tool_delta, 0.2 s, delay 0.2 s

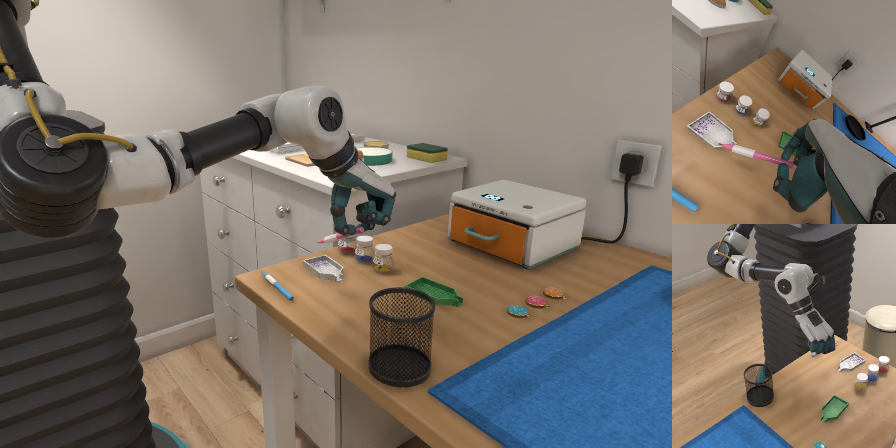R 32 290 749, -5 100 -1, 80 4 60, 0, tips 18 35 106, 19 55 108, 6 43 69, -10 41 61, -21 40 55. Camera 404, 0 34 94, 100 1 0

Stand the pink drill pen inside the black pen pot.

R468499453502467508501t501503499i501497498m500501497r500501498l500501498
